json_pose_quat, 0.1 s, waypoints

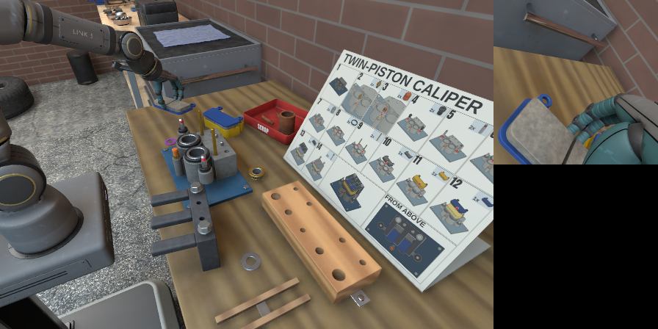R 425 242 97, 0 0 -100, 87 49 0, 41, tips 13 12 104, 20 65 106, 6 65 105. Base. Camera 305 -563 457, 32 72 -62, 90 -43 -3
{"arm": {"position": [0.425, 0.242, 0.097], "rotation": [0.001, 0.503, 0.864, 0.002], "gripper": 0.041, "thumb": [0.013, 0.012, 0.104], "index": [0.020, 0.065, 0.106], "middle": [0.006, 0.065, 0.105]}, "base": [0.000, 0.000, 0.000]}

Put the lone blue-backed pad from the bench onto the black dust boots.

{"arm": {"position": [0.421, 0.135, 0.188], "rotation": [0.000, 0.602, 0.799, 0.006], "gripper": 0.026, "thumb": [0.014, 0.029, 0.101], "index": [0.019, 0.057, 0.104], "middle": [0.005, 0.057, 0.103]}, "base": [0.000, 0.000, 0.001]}
